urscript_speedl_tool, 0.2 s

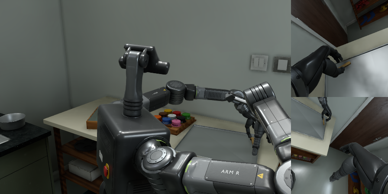R 383 415 782, 0 100 0, 75 0 66, 96, tips 15 -12 123, 21 106 124, 4 106 125, -13 107 122, -28 104 102. L 535 583 1204, -1 100 0, -97 -1 26, 22, tips 15 -28 124, 23 -66 125, 6 -65 125, -10 -41 66, -21 -39 60. Base. Camera 646, 0 29 96, 100 1 0

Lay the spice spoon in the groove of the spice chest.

speedl(in_tool([0.002, 0.001, 0.000, 0.00, 0.00, 0.00]), a=5) # right
rq_move(0) # right
set_thumb([0.000, 0.000, 0.000]) # right
set_index([0.000, 0.000, 0.000]) # right
set_middle([0.000, 0.000, 0.000]) # right
set_ring([0.000, 0.000, 0.000]) # right
set_little([0.000, 0.000, 0.000]) # right
speedl(in_tool([-0.003, 0.004, 0.103, 0.00, 0.00, 0.00]), a=5) # left
rq_move(198) # left
set_thumb([0.000, 0.000, 0.000]) # left
set_index([0.000, 0.000, 0.000]) # left
set_middle([0.000, 0.000, 0.000]) # left
set_ring([0.000, 0.000, 0.000]) # left
set_little([0.000, 0.000, 0.000]) # left
set_base([0.000, 0.000, 0.00])
